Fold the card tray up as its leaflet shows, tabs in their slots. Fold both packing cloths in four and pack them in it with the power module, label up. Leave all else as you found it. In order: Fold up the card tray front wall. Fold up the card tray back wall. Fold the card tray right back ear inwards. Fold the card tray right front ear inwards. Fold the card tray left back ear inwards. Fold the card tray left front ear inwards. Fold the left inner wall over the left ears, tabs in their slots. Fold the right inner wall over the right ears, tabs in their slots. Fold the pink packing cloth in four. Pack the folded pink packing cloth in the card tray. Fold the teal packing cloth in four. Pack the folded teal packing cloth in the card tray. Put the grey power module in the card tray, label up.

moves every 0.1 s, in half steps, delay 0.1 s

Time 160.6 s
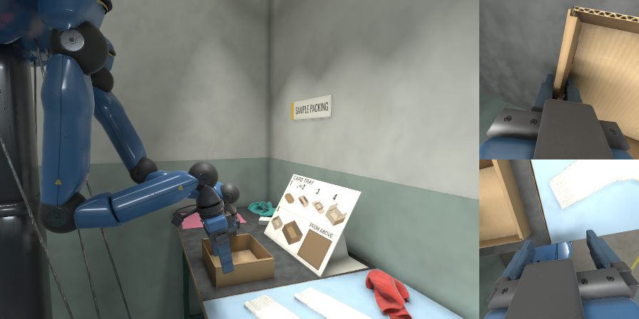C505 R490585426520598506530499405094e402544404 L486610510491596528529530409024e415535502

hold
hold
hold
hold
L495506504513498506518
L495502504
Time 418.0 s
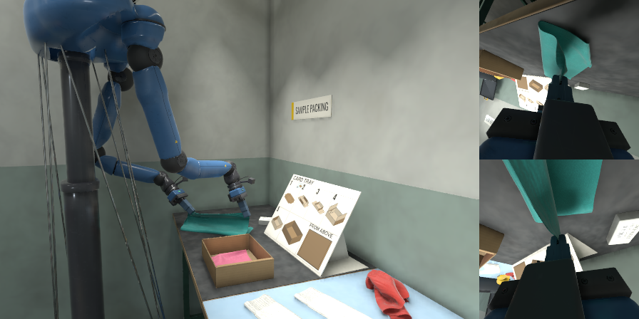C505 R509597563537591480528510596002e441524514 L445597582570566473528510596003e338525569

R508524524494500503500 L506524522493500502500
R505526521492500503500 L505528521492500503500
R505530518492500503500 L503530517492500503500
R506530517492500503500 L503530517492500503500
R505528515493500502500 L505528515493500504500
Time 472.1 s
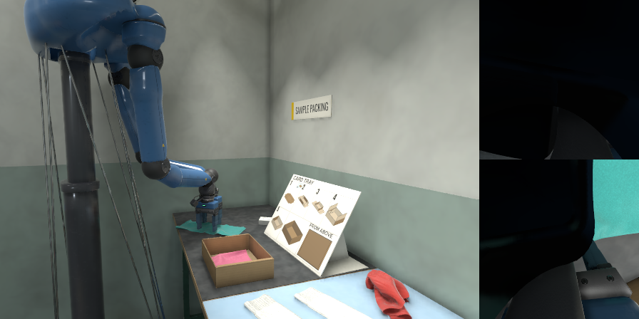C505 R463611564499600500593501463069e427529496 L466611589501600500407501537069e390526583

R501490499 L500490500
hold
R500500500 L499500501
hold
R500500500500500500497 L500500500500500500497
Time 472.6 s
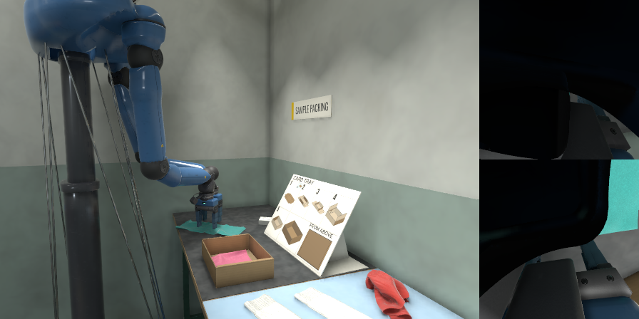C505 R463608564500600500593500463069e426529496 L466608589500600500407500537069e390526583

R497504500500500500497 L504504498
R494506503 L508506497500500500496
R493508504 L511506497
R494508506 L511508497
R494508506 L508508497
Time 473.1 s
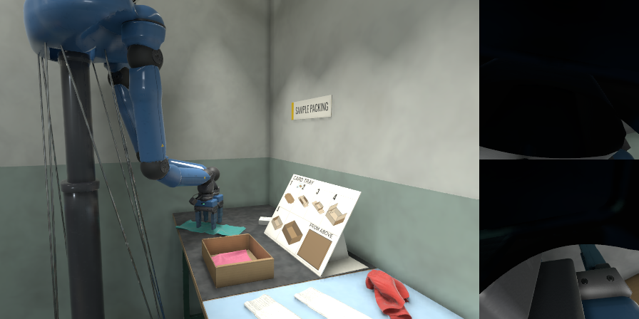C505 R462610564500600500593500463066e426529496 L468610588500600500407500537065e393525583

R493508504 L508508497
R496514504 L506514497
R499518504 L498518496
R500514503 L497514497
R501506501 L500508500
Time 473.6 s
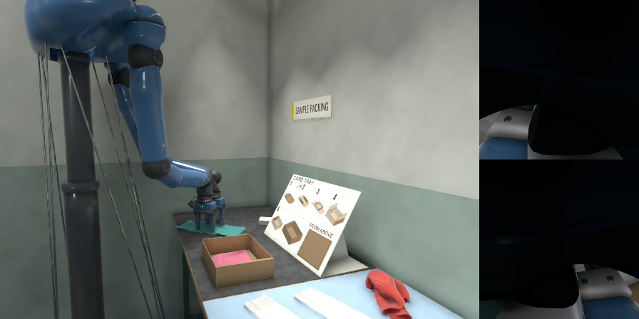C505 R461614566500600500593500463066e427529498 L469614588500600500407500537065e395525583

R500504500 L501504501500500500497
R500504500 L500504500
R500502500500500500497
R501502499500500500508 L500504500500500500509
R500502500500500500490 L500504500500500500497
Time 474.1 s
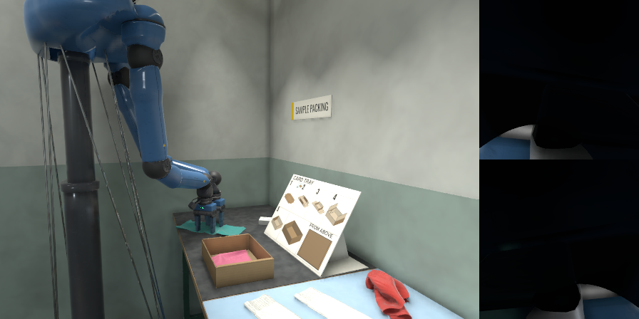C505 R461614566500600500593500463065e427529498 L469614588500600500407500537062e396524583

R500502500500500500495
hold
hold
hold
hold
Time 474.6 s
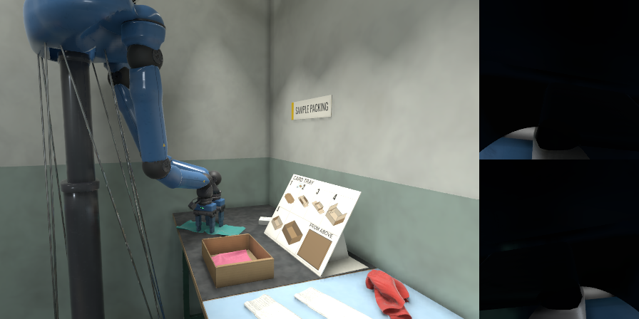C505 R461615566500600500593500463057e427529498 L470614587500600500407500537059e396524583

R500502500500500500494 L499504501500500500496
hold
hold
hold
R500502500499500501494 L499504501499500501495
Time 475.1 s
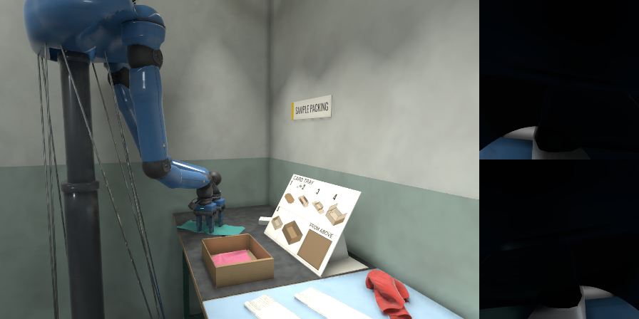C505 R461615566500600500593500463052e427529498 L469614588500600501407500537056e396524583

hold
hold
hold
R500502497500500500495 L499504499500500500494
hold
R500502500
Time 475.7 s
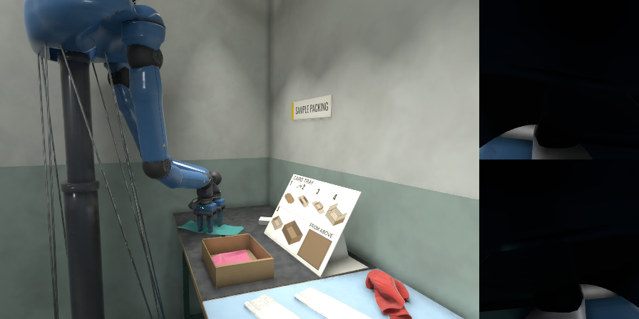C505 R461615566500600500593500463041e427529498 L469614588500600500407500537045e396524583

L499504501
hold
hold
R500502500500500500495 L499504501500500500495
hold
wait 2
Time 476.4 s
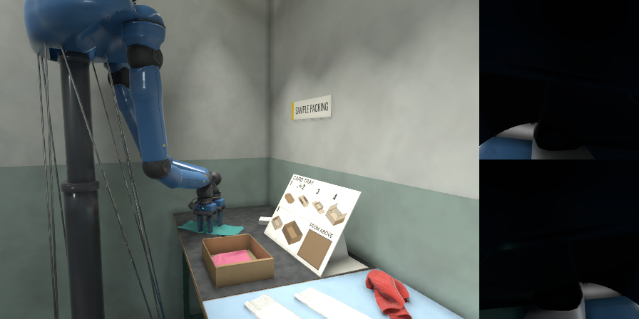C505 R461615566500600500593500463041e427529498 L469614588500600500407500537045e396524583

hold
hold
R500502500500500500495 L499504499500500500494
hold
hold
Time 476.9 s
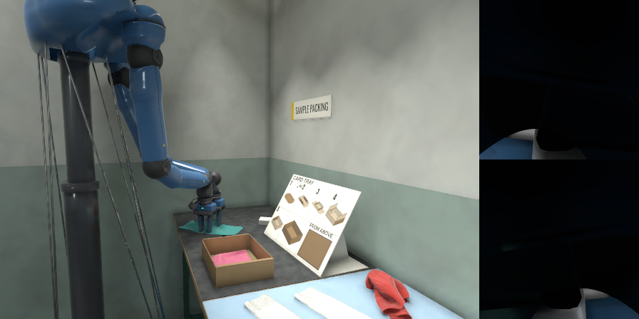C505 R461615566500600500593500463031e427529498 L469614587500600501407500537034e396524583

L499504501499500501500
R500502500499500501494 L499504501499500501495
hold
R501502499500500500500
R501502499500500500495 L497504500500500500495
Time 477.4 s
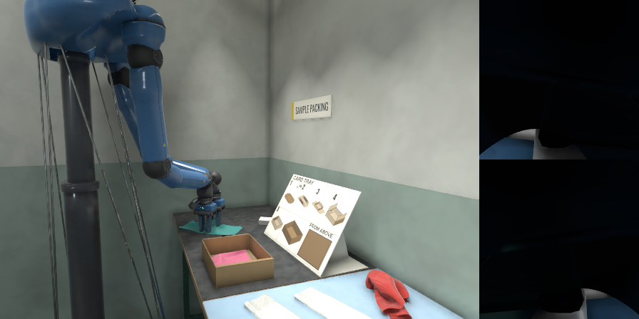C505 R461615566500600500593500463025e427529498 L470614588500600500407500537029e396524583

hold
hold
R499502499500500500494 L500504500499500501494
hold
R500502500
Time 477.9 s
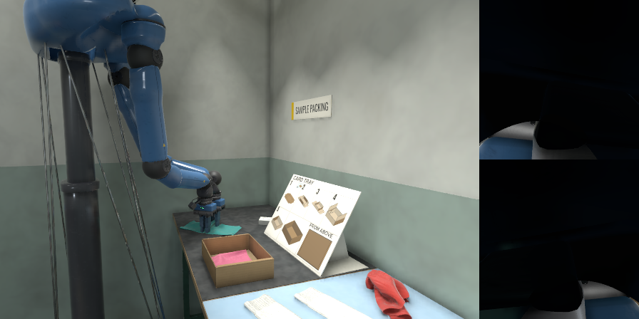C505 R461615566500600500593500463015e427529498 L470614588500600500407500537018e396524583

R500502500500500500495 L499504501500500500495
hold
hold
R500502500500500500497 L497504500500500500496
hold
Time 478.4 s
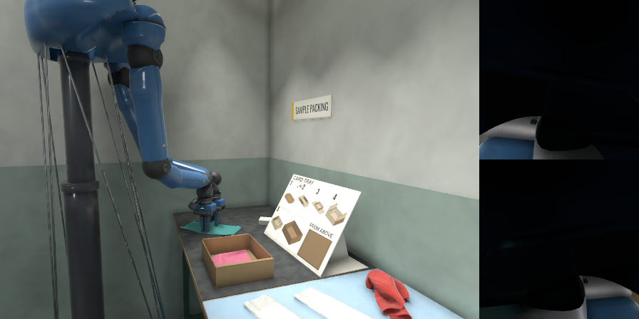C505 R461615566500600500593500463004e427529498 L469614588500600500407500537012e396524583

R500502500499500501504
R500502500499500501497 L500504500500500500495
hold
R500502500500500500497
L497504500499500501495
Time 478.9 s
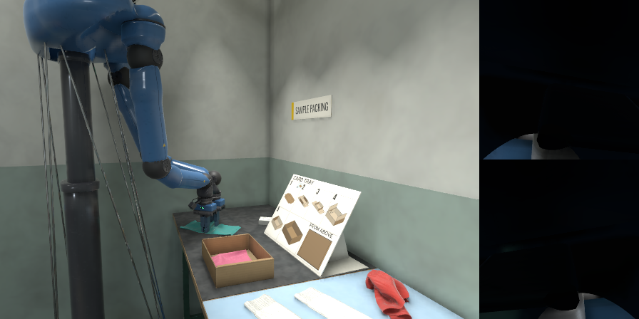C505 R461615566500600500593500463003e427529498 L470614588500600500407500537010e396524583

L497504500499500501495
hold
hold
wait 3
L500502500500500500505
L500500500500500500510
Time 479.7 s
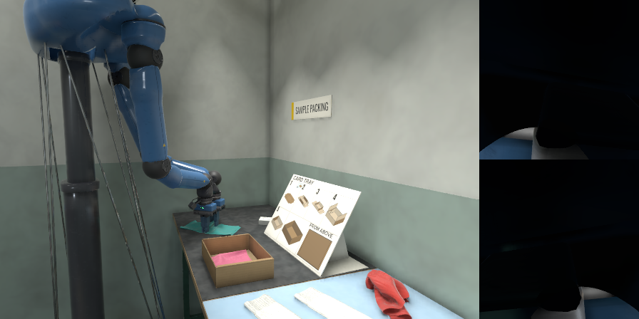C505 R461615566500600500593500463003e427529498 L469614588500600500407500537010e396524583

L499498501
L499496501500500500495
hold
hold
hold
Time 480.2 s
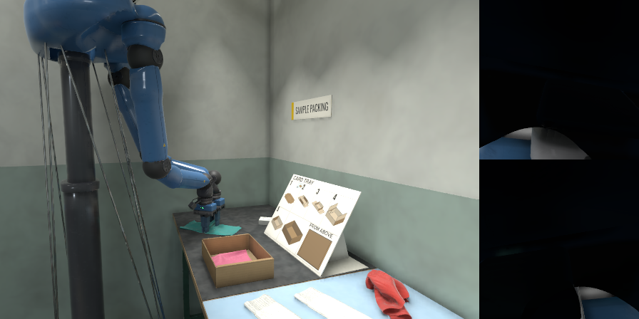C505 R461615566500600500593500463003e427529498 L469614588500600500407500537020e395525583

hold
hold
L499500499500500500504
L497500500
hold
hold
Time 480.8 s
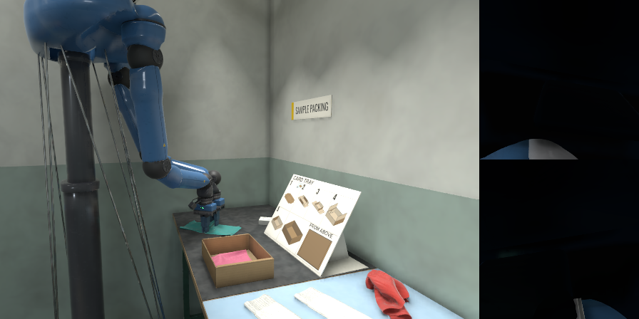C505 R461615566500600500593500463003e427529498 L469614588500600500407500537019e395525583

L500498500500500500504
hold
L499500501
hold
L497500500
